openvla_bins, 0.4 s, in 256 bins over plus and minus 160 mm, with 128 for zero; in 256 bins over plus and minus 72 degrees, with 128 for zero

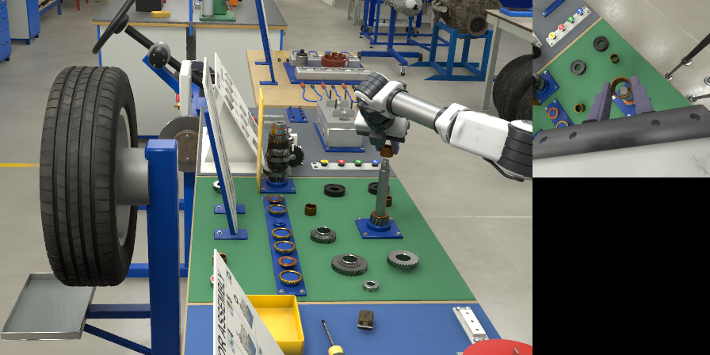R 284 -72 1578, 27 47 84, 89 20 -40, 30. Base. Camera 748, 4 -92 -38

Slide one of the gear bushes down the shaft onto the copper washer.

127 140 133 128 128 128 1 128 128 128
